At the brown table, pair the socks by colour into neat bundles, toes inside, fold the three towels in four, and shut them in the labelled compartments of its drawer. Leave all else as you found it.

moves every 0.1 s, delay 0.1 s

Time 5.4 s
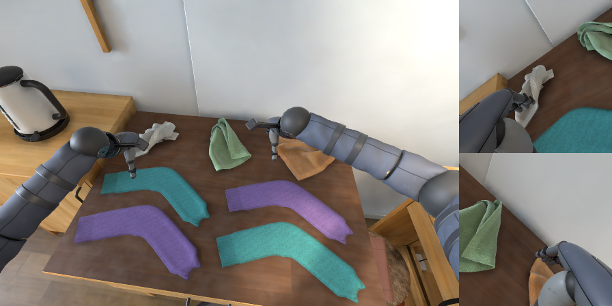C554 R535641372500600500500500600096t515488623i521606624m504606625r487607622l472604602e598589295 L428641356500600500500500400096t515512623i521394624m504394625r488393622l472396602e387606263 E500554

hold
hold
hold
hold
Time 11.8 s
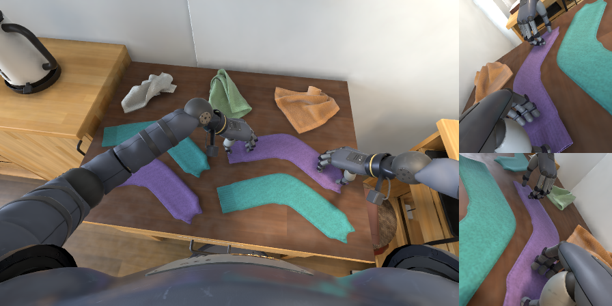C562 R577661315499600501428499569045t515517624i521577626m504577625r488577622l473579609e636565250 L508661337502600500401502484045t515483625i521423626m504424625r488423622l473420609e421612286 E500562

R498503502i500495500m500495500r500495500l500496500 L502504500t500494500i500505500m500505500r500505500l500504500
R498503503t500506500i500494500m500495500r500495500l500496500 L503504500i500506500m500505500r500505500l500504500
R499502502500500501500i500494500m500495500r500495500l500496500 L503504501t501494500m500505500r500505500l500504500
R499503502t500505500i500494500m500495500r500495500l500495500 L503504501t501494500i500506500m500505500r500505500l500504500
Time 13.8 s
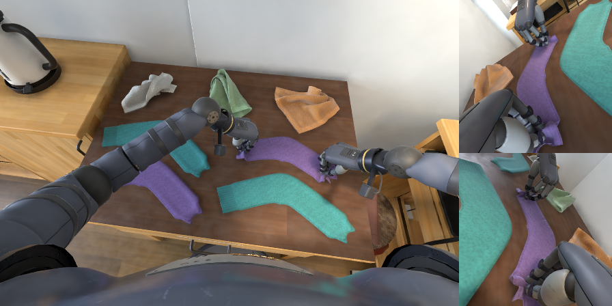C562 R574661318499600501428498569000t514537625i520550625m504550625r488547622l473549610e635567253 L512661338502600500401502484000t514464624i521451625m503451625r488453622l473451610e426613288 E500562

L500504500
L500504500
R500503500
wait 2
R501497502 L502498502
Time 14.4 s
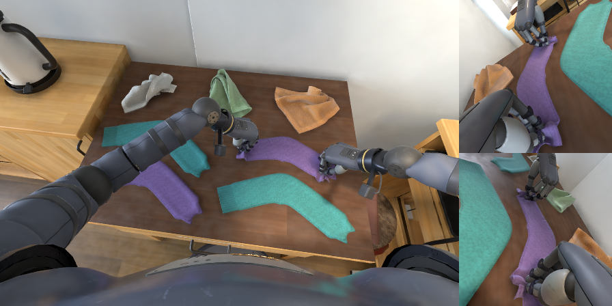C562 R574661318499600502427498569000t514539625i521550626m503549625r488547622l473549610e635567253 L513661338502600500401502484000t514463624i521451625m506450625r488453622l473451610e426613288 E500562

R501489505 L504491504
R501479509 L506481507
R501473510 L506472509
R500470510 L505469509
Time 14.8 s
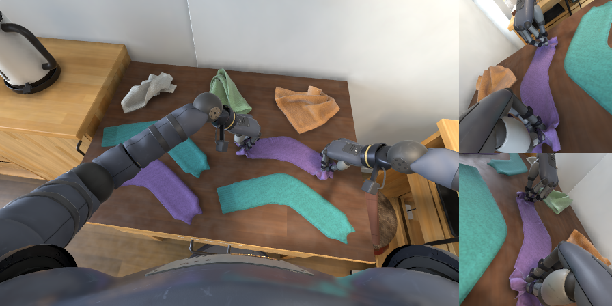C562 R574656320499600501428498569000t514540625i522550626m503549625r488547622l473549610e635565252 L514657339502600500401502484000t514462624i521451625m506450625r488453622l473451610e426611289 E500562

R500470510 L502470508
R496471509 L497471509
R492472508 L491472509
R485475507 L484475507
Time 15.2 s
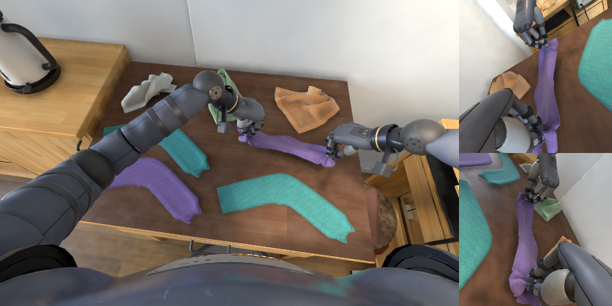C562 R573643324498600502428498569000t514540625i522550626m503549625r488547622l473549610e636561251 L515643343502600500401502484000t514462624i521451625m506450625r488453622l473451610e427607295 E500562

R478478506 L479478505
R474482505 L475482504
R472484504 L473485504
R471487503 L472488504
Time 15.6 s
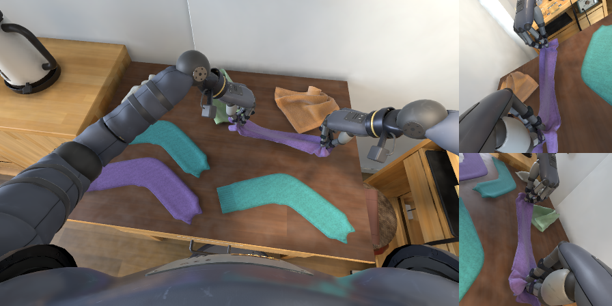C562 R565633327499600501427498569000t514540625i522550626m503549625r488547622l473549610e635562254 L506633346502600500401502484000t514462624i521451625m506450625r488453622l473451610e421603296 E500562

R470490503 L471490503
R469494501 L469494501
R468498500e490511522 L469498500
R467499500e488513523 L468500500
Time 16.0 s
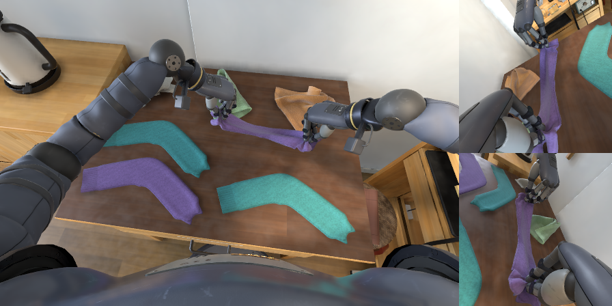C562 R551628328499600501428498569000t514540625i522550626m503549625r488547622l473549610e632567262 L493629347502600500401502484000t514462624i521451625m506450625r488453622l473451610e412600294 E500562

R468500500 L468500500
R469501500 L469500500
R468500500 L469501499
R468500499 L468500499500499501500
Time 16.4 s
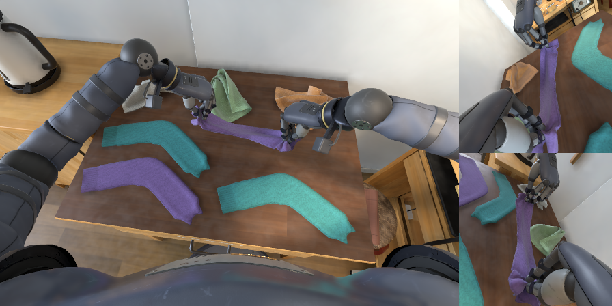C562 R537628328499600501428498569000t514540625i522550626m503549625r488547622l473549610e626574272 L479629347502600500401502484000t514462624i521451625m506450625r488453622l473451610e402599289 E500562

R468500499 L468500499
R468500498 L468500499
R468500498500499500500 L468500498
R469500498 L469500498
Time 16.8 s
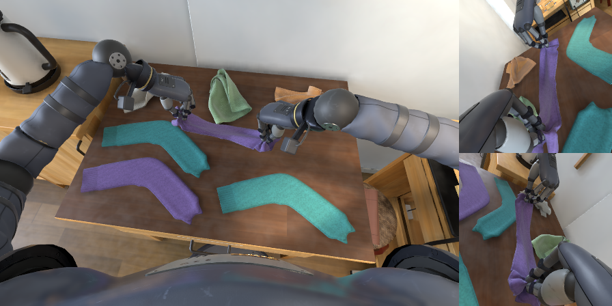C562 R521628328499600501427498569000t514540625i522550626m503549625r488547622l473549610e614583284 L463629347502600500402502483000t514462624i521451625m506450625r488453622l473451610e392596282 E500562

R469500499 L469501498
R469500498e474509519 L468501498
R468500497 L468500497
R468500497 L468500496
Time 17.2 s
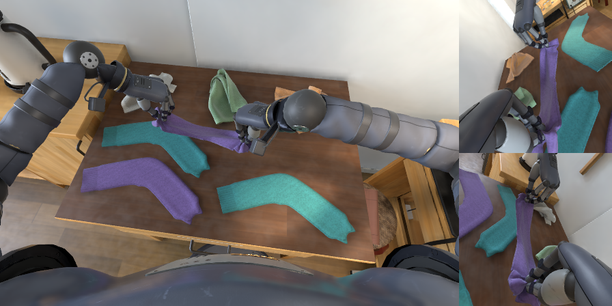C562 R509629327499600501427498568000t514540625i522550626m503549625r488547622l473549610e606587291 L451629346502600500402502483000t514462624i521451625m506450625r488453622l473451610e387594278 E500562

R469501496 L469501496
R469501496 L469501496500499500500
R469501496 L469500496
R469501496 L469501495
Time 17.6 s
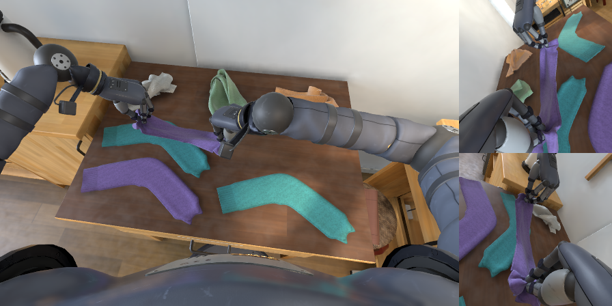C562 R495629326499600501427498568000t514540625i522550626m503549625r488547622l473549610e593591297 L436629344502600500402502482000t514462624i521451625m506450625r488453622l473451610e380591272 E500562

R469501495500499500500 L468501495
R469500495e471503510 L468501494
R470500495e472502509 L470501494
R473501495 L473501494
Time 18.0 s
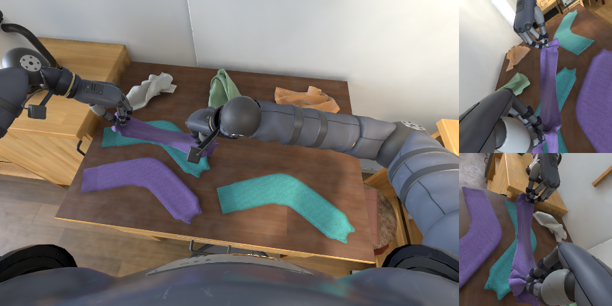C562 R480629324499600501426498568000t514540625i522550626m503549625r488547622l473549610e579594302 L422630342502600501402502482000t514462624i521451625m506450625r488453622l473451610e375587266 E500562

R477501495 L476500495
R483500496 L482500496
R489500497 L489500497
R495500499 L495500498
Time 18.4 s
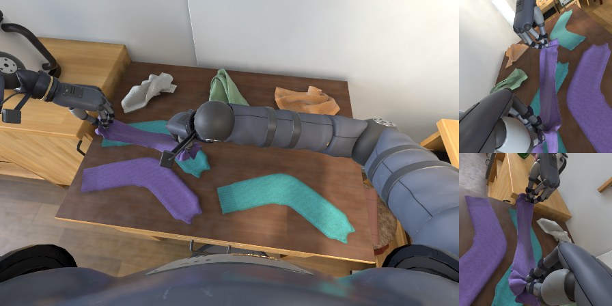C562 R470630322499600501426498568000t514540625i522550626m503549625r488547622l473549610e569596304 L412630340502600500402502482000t514462624i521451625m506450625r488453622l473451610e372584262 E500562

R499500499
hold
L501500500500499500500
L500500500
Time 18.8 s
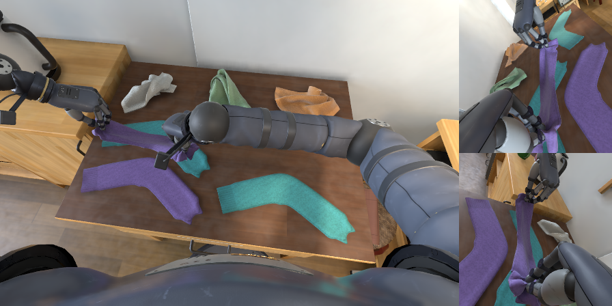C562 R469630322499600501426498568000t514540625i522550626m503549625r488547622l473549610e567596304 L410630340502600500402502482000t514462624i521451625m506450625r488453622l473451610e372584261 E500562

hold
hold
hold
R500504500 L500503500
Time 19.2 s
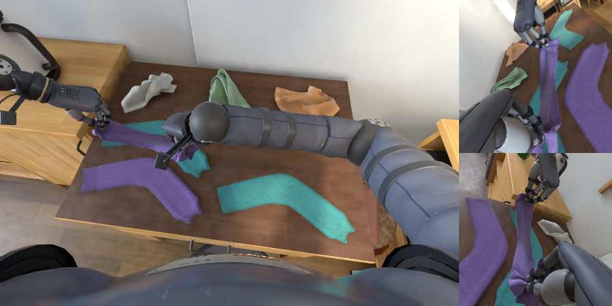C562 R469630322499600501426498568000t514540625i522550626m503549625r488547622l473549610e567596304 L410630340502600500402502481000t514462624i521451625m506450625r488453622l473451610e372584261 E500562

R500508499 L500508499
R499512497 L500513497
R499515495 L499516495
R498516494 L498516494
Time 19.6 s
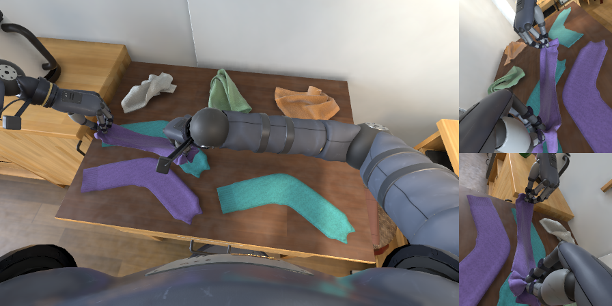C562 R468634321499600501426498568000t514540625i522550626m503549625r488547622l473549610e567597303 L410634339502600500402502481000t514462624i521451625m506450625r488453622l473451610e372585261 E500562

R498517494 L498516493
R498516493 L498515493
R498515491 L497515492
R497514490 L497514491e497498493
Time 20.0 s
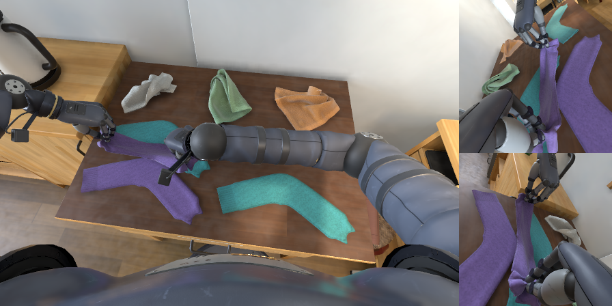C562 R467641318499600501426498568000t514540625i522550626m503549625r488547622l473549610e567601300 L409641336502600500402502481000t514462624i521451625m506450625r488453622l473451610e372586258 E500562

R497513490 L497514490
R497513489 L497513488
R497513489e498505495 L497512488
R496513488e498505495 L497512488
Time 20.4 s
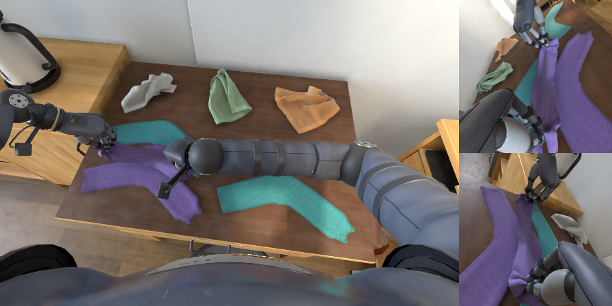C562 R466647313499600501426498568000t514540625i522550626m503549625r488547622l473549610e566605297 L408648331502600500402502481000t514462624i521451625m506450625r488453622l473451610e371586254 E500562

R496512488 L497512488
R497511487 L496512488
R497511487 L496511487
R496511487 L496510487
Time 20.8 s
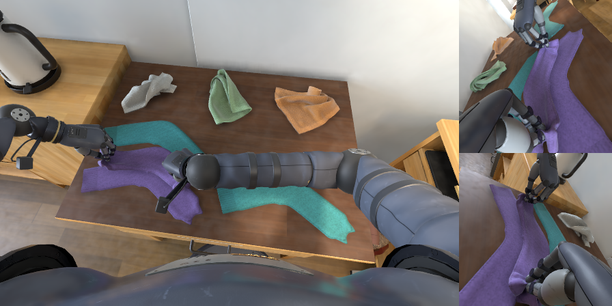C562 R464653308499600501426498568000t514540625i522550626m503549625r488547622l473549610e565608294 L406653326502600500402502481000t514462624i521451625m506450625r488453622l473451610e370585250 E500562

R496510486 L496510487
R496510486 L496510486
R496510486 L496509485
R496508487 L496508487
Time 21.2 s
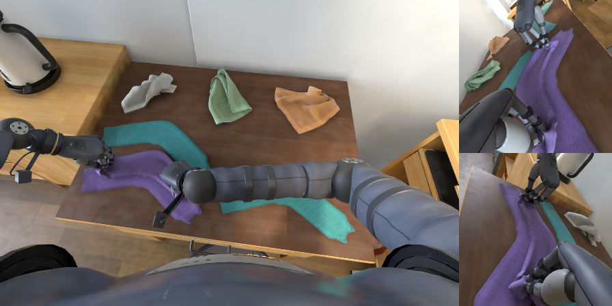C562 R462658302499600501426498568000t514540625i522550626m503549625r488547622l473549610e563611291 L404658320502600500402502481000t514462624i521451625m506450625r488453622l473451610e368584246 E500562

R497506488 L497506489
R498505491 L498504492
R498504494 L498503494
R499503497 L499502496
